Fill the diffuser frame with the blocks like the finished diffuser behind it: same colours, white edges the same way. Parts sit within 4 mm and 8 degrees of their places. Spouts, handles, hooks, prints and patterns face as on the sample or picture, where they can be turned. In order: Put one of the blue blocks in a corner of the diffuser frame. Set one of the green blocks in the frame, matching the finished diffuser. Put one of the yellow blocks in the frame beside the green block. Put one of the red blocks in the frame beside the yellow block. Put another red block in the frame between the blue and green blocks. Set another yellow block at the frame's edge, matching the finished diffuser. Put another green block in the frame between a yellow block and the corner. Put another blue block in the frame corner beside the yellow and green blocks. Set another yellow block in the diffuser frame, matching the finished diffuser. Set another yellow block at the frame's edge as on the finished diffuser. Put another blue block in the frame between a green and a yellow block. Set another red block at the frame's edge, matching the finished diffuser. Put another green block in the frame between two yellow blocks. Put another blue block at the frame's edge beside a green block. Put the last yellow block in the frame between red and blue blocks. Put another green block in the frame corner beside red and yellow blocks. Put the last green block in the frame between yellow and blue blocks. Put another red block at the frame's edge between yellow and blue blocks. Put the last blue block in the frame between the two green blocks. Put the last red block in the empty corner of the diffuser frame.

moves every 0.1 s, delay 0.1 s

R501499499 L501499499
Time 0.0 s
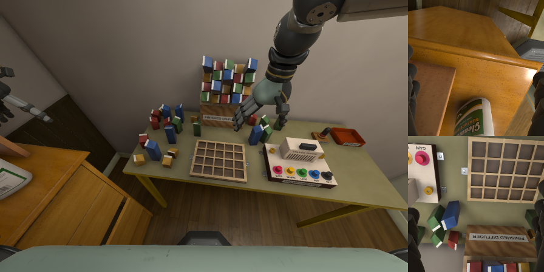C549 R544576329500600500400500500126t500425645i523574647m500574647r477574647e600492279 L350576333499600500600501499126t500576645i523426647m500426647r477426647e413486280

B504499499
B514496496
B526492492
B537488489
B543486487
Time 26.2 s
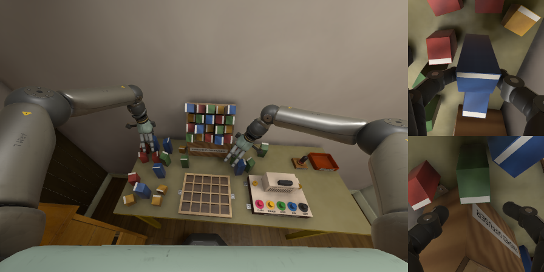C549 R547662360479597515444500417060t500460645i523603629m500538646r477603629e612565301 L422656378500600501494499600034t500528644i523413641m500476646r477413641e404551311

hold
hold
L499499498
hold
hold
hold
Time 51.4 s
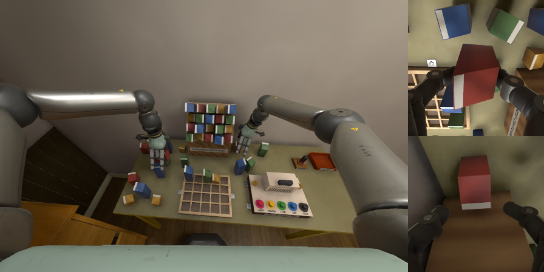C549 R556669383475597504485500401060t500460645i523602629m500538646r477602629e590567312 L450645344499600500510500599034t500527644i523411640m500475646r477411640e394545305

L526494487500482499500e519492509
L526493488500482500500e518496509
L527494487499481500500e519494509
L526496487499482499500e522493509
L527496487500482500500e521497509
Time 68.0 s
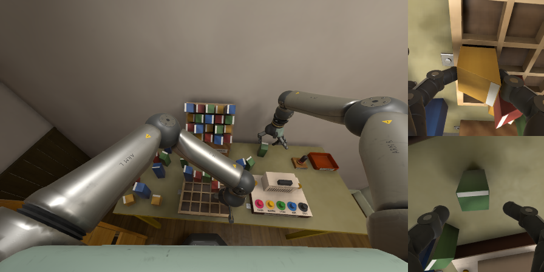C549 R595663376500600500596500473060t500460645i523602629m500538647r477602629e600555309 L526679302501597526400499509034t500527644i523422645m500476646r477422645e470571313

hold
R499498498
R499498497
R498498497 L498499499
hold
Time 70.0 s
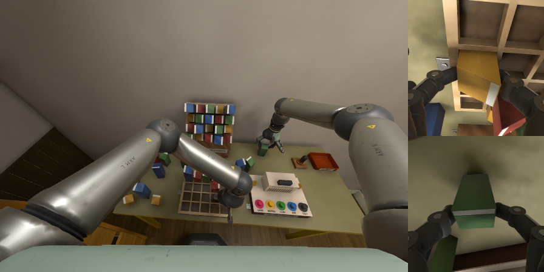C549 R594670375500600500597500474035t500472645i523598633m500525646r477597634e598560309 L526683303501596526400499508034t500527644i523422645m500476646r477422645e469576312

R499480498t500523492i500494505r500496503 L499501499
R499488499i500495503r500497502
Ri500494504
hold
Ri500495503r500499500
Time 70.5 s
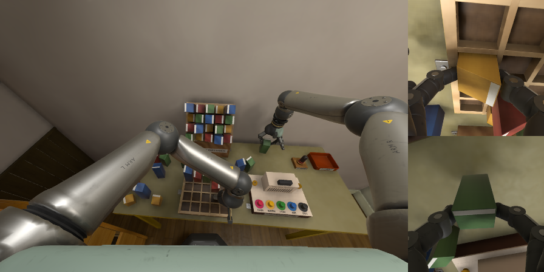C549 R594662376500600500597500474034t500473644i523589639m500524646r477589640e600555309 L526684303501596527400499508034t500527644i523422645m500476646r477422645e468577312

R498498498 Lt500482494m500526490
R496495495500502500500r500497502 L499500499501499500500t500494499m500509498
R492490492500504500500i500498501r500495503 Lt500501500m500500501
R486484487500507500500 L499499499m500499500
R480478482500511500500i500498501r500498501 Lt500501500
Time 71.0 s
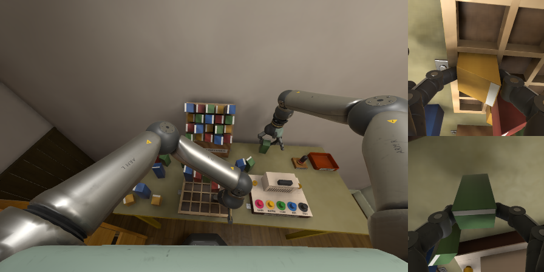C549 R593661374500600500596500471034t500473644i523584643m500524646r477586641e602554308 L526684303501596527400499507036t500528645i523422645m500474646r477422645e469577311

R477474478500514500500i500498501r500499500 Lt500501500
R475472476500515500500 Lt500503500m500498500
R474473476500514500500i500498501r500498501 L499498499t500507500i500492496m500493500r500492496
R474474476499514500500r500497501 L499495499t500511500i500485491m500488500r500486492
R474476477499515500500 L499491499t500509500i500481488m500490500r500486492
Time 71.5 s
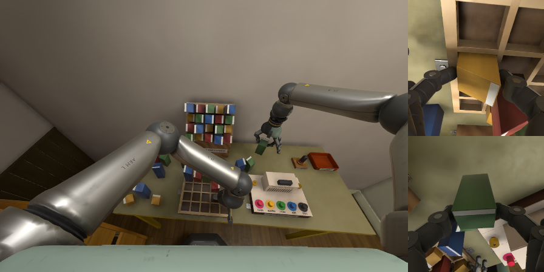C549 R581648363500600500586500449034t500473644i523582644m500524646r477583643e610547302 L526683303501596527400499507042t500531645i523421645m500471646r477421644e468577312

R474480477499515501500e503488496 L499485499i500485490m500494500r500487492
R474484476500515501500i500499500r500497501e499484498 L495474500i500488492r500490493
R474486475500515500500 L489465500r500492494e493470509
R474489476499515500500e496490501 L475471500500500502500i500496497r500493494e489466510
R474492476499515500500i500498501e495491502 L462480501500500503500i500498498e482466510
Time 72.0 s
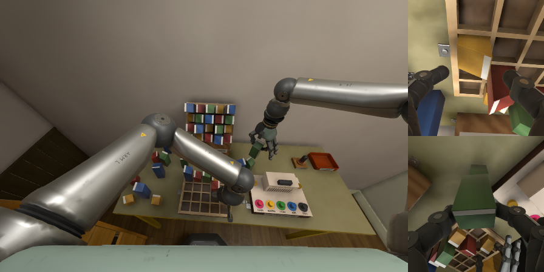C549 R567638351500600501568501427034t500473644i523580644m500524646r477578645e613540299 L524673303501596527400499507060t500540645i523399631m500462646r477403633e467569314

R475496477500515500500e495496503 L453489502500499503500e476471509
R474498478500515501500 L449491502500498503500e470478509
R474501477499515501500 L448492502500498503500i500497497e464486508
R475503476499514500500 L448492502500499503500i500497498e461488505
R474505476500515500500e488497508 L447492502500499503500e458488504
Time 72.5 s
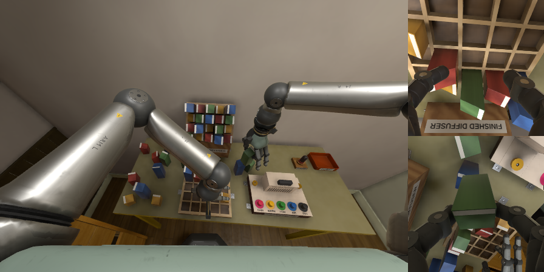C549 R553636339499600500544500410034t500473644i523578645m500524646r477578645e611538300 L499665304495596527400494505060t500540645i523400632m500462646r477398629e453555319

R474508476500515500500e484495510 L447492502500499503500e459487502
R475509476500515500500 L448492502500499504500
R475510476500515500500 L449493502500498504500
R475510476500515500500 L449493502500498503500
R475511477500514501500 L448492503500499503500e445493488
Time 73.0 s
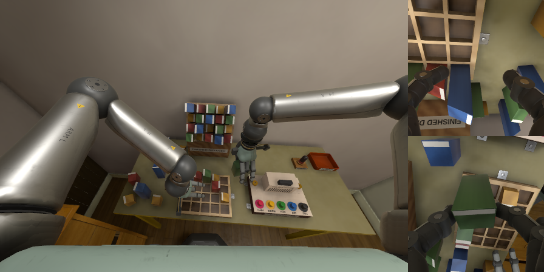C549 R540641326499600501517501402034t500473644i523578645m500524646r477578645e604539306 L470661306489596527401488503060t500540645i523398629m500462646r477398629e430549319

R477514479500513501500 L448492502501499503500e443494483
R480519480500512500500 L447492502501499503500e445493479
R487527486500508500500 L449492502500499503500
R493534493500504500500 L450492502500498503500e441498466
R498534497 L452495502500498504500e442507461
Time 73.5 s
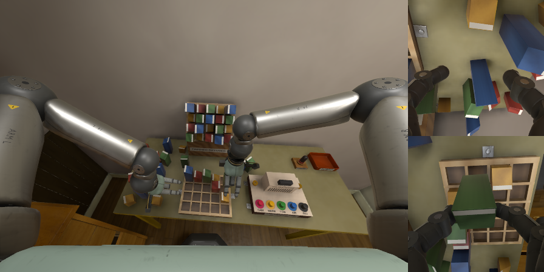C549 R529651316499600501495501400034t500473644i523578645m500524646r477578645e595547312 L442657308484595527401483501060t500540645i523398629m500462646r477398629e399544308

R500528498e498524501 L458498502e451511461
R501520499500500501500 L471502501501499502500e468509471
R501511499 L484504500
R502505499 L493502500500500501500
L499500500500500501500
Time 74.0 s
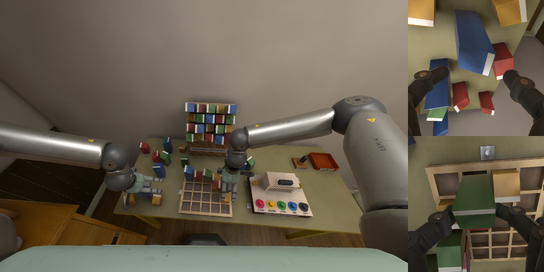C549 R529665316499600501493501400034t500473644i523578645m500524646r477578645e594557313 L423657309480594527402479499060t500540645i523398629m500462646r477398629e377548290

hold
hold
hold
hold
R501499500 L502499498
hold
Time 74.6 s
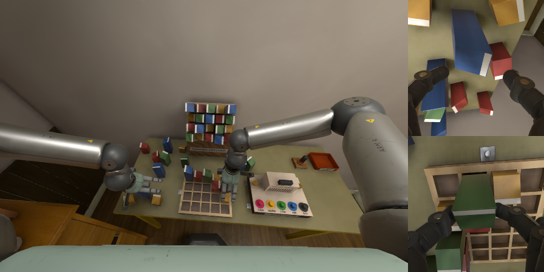C549 R529666315499600501494501400034t500473644i523578645m500524646r477578645e593558313 L422657309479594527402479499060t500540645i523398629m500462646r477398629e377548290

L502500499
hold
hold
R501499499
L500505499t500497500m500503500
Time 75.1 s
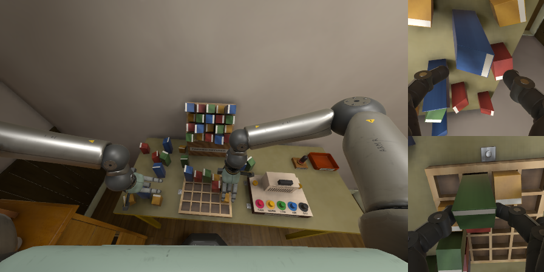C549 R529666316499600501494501400034t500473644i523578645m500524646r477578645e593558312 L423657309479594527402479499060t500540645i523398629m500462646r477398629e377548291

L500516500t500493500m500507500e497518499
L500521500499501501500t500490500m500510500e496527497
L499519499t500488500m500512500e494524496
L500512499t500498500m500501500e496516496
L500506499t500493499i500502502m500510498r500501501e498509497
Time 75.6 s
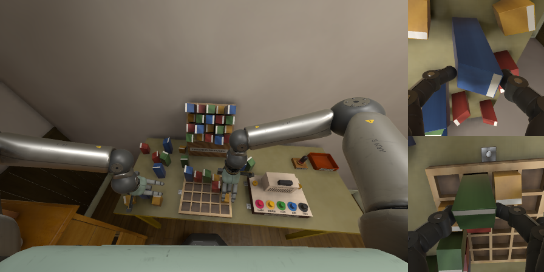C549 R529666316499600501494501400034t500473644i523578645m500524646r477578645e594558312 L422667309479594526402478500041t500531645i523398629m500472647r477398629e376557290

R501500499500501500500 L501502499t500487496i500506505m500521493r500503503e499503500
Lt500477492m500534486r500505504
R500502499 Lt500477492i500506505m500533486r500506505
R500504499 Lt500477492i500506505r500506505
R500505499 L500498499i500507505r500506505
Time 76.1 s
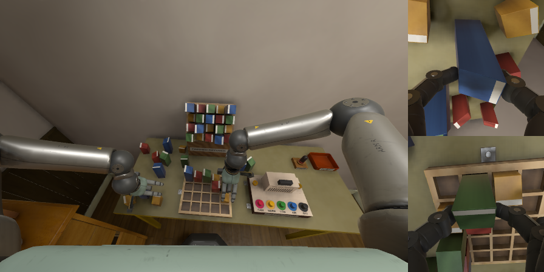C549 R529667316499600500493500400034t500473644i523578645m500524646r477578645e593558313 L423667309479594526402478500035t500528644i523404634m500475646r477403633e375559289

R501506499 L500495499i500507505m500533486r500507505
R501506499 L501489499r500507504
R501504499 L501482499t500478493i500506504r500507504
R501502499 L501478499r500507504
R501502499 L501479498r500507504e500485501
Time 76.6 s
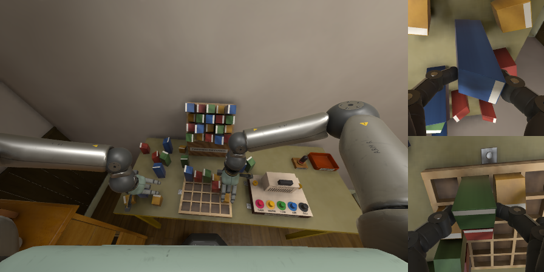C549 R529670316499600500493500400034t500473644i523578645m500524646r477578645e593561312 L422662309479594526402478500035t500528644i523412641m500475646r477412640e375557288

L501484499r500507504e503485503
Lr500507503e503492503
hold
L500499499
hold
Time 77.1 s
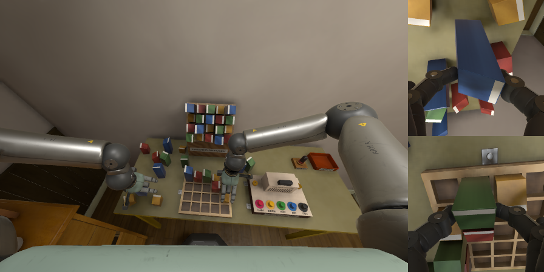C549 R529671316499600500493500400034t500473644i523578645m500525646r477578645e593561313 L422658309479594526402478500035t500528644i523415642m500475646r477422645e375552289

Rt500512497m500482495
Rt500499500m500499500
R500499499500499500500m500501500 L504496499
Rt500499500 L509490500
R501500499 L518482502500500499500e516488517
Rt500499500m500500499 L530475504e531473528
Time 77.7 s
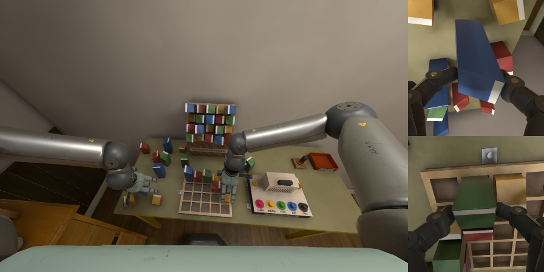C549 R529671316499600500494500400038t500471645i523578645m500527646r477578645e593561313 L424656309479594526402478500035t500528644i523415642m500475646r477423645e377551290

R501498499t500495500i500502499m500505500r500502499 L539473505e548462537
R502497499t500490500i500513493m500510500r500512494 L546474506500501500500e558459536
R502494499t500489500i500515491m500512501r500517491 L548476506e559459528
R501490499501501500500t500493500i500515491m500508500r500514492 L547476506e554467520
R503482501i500512491m500504500r500513491 L546477506500501499500e550469511
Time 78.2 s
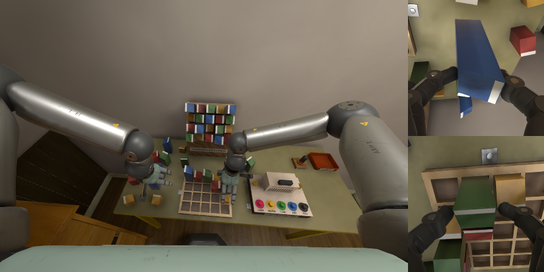C549 R529670316499600500494500400053t500464645i523587641m500535646r477587640e593560312 L444642313480594527402479500035t500528644i523415642m500475646r477423645e402532307

R508471504500499500500i500510492m500501500r500509492 L546478507e548469505
R517468511500498500500i500507494r500508494 L547479507e544477503
R528473520500497500500 L548481507e539486503
R535479526499496500500r500504496 L549487507499501499500e542486500
R537484527499495499500i500501499r500502498 L550494507e546488498
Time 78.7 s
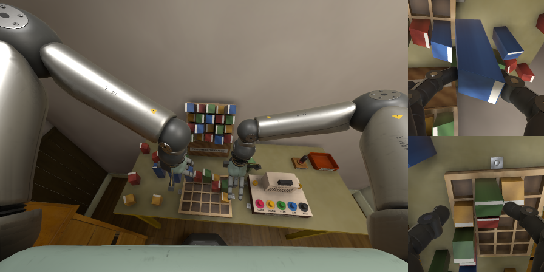C549 R536656322499600501496501400060t500461645i523601630m500538646r477601631e601551309 L470631318481594527402480501035t500528644i523415642m500475646r477423645e429518311

R538485527500495499500 L550499508500501499500e546498500
R538484527500495499500 L550503508e544508502
R537483528500495500500 L550505508500501499500e542512501
R536484527500496500500 L548505507e540513499
R535485525501496499500 L549505507e540513496
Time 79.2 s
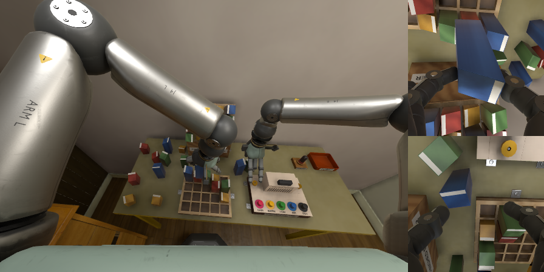C549 R557648337499600500505500400060t500461645i523602629m500538646r477603629e612544300 L498631322482595526402480503035t500528644i523415642m500475646r477422645e454518311

R532486523501496499500 L550505507501501499500e541514494
R525488518500497499500 L546508506e538516493
R515491512500498499500 L539512506500501498500e531522496
R507496506 L527523504
L513536502
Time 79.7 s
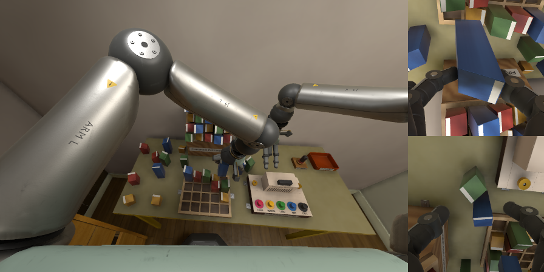C549 R572642349500600500512500401060t500461645i523602629m500538646r477603629e615540297 L524636327483595526402481504035t500528644i523415642m500475646r477422645e474527308

L504543500e513537503
L500543499e505544506
L499536499e500542506
L498522499501500500500e500530503
L498511499
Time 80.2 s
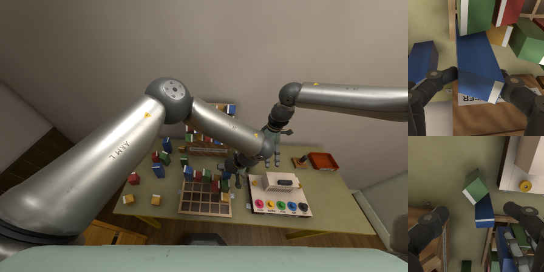C549 R573641349500600500512500401060t500461645i523602629m500538646r477603629e616540296 L528657327484595526402482504035t500527644i523415642m500475646r477422645e480546310

hold
R499499498
L499498499
hold
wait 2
R498499499 L497498499
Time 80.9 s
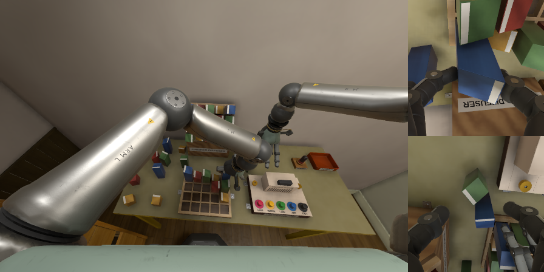C549 R573642349500600500512500401060t500461645i523602629m500538646r477603629e616540297 L528661327484595527402482504035t500527644i523415642m500475646r477422645e479551310

hold
L498499499
hold
hold
hold
L500500498
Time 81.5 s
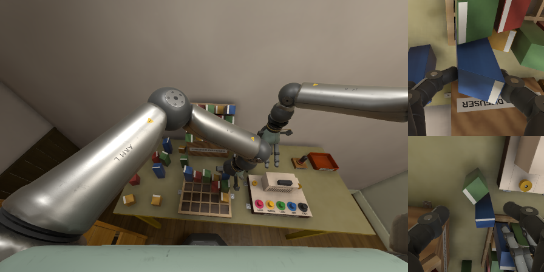C549 R573642349500600500512500401060t500461645i523602629m500538646r477603629e615540297 L528661328484595527402482504035t500527644i523415642m500475646r477422645e479551310

L500504498
L499508499e500512501
L499508499e499514501
L498507499e499514501
R498498499 L499504499e500508500
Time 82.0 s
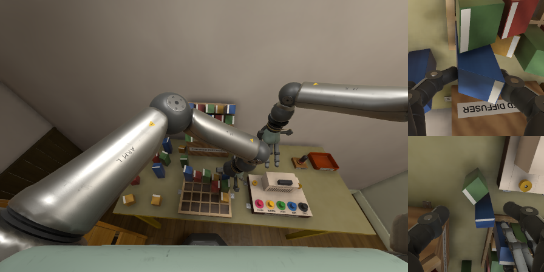C549 R573641349500600500512500401060t500461645i523602629m500538646r477603629e615540297 L528664327484595527402482504035t500527644i523415642m500475646r477422645e479554311

Le500505500
hold
hold
hold
hold
L499500499500501500500t500484496m500527490
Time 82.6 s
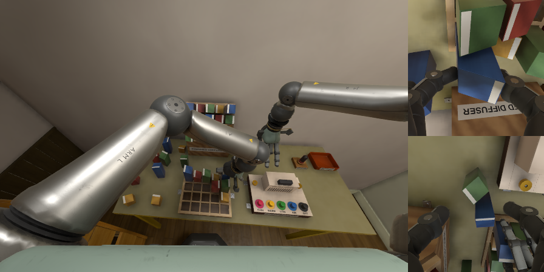C549 R573641349500600500512500401060t500461645i523602629m500538646r477603629e615540297 L528665327484595527402482504035t500527644i523415642m500475646r477422645e479556311

Lt500494499m500510498
Lt500501500m500500501
Lm500499500
hold
L498499499t500500499m500499499
L498497499t500503500i500498499m500497500r500497499
